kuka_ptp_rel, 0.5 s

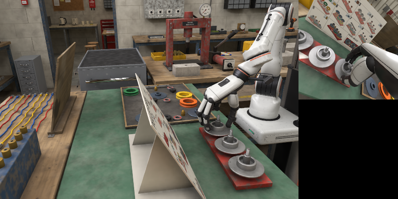R joints -47 -2 116 -53 55 56, 479 319 61, 0 -1 -100, 100 -4 0, 63, tips 22 24 177, 34 108 178, 9 108 178, -14 58 91, -30 55 83. Torso joints 347. Base. Camera 854 1090 501, -12 -92 -37, -99 14 -3

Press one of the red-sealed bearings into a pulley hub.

PTP_REL {A1 0.03, A2 -2.25, A3 -5.79, A4 1.63, A5 7.73, A6 -8.63}
GRIP(62.2)
SET_ring({ring_x 0.1, ring_y -0.8, ring_z 2.0})
SET_little({little_x 0.5, little_y -0.1, little_z 1.0})
